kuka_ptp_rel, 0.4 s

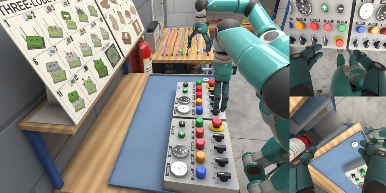R joints 93 112 -52 109 -69 97 58, 408 -438 993, 1 -1 -100, -85 53 -1, 110, tips 0 -64 146, 12 63 146, -12 63 147. L joints 139 78 -79 128 -58 91 -9, 358 156 1019, 1 -1 -100, 0 -100 1, 80, tips 0 49 146, 12 -48 147, -12 -48 147. Torso joints 381. Base. Camera 460 786 1435, 20 -82 -54, -98 -19 -8

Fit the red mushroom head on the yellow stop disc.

R: PTP_REL {A1 -0.03, A2 -0.08, A3 -0.02, A4 0.01, A5 -0.05, A6 -0.01, A7 0.06}
R: GRIP(110.1)
L: PTP_REL {A1 -0.12, A2 7.04, A3 -1.53, A4 1.08, A5 -0.26, A6 1.33, A7 -6.05}
L: GRIP(80.3)
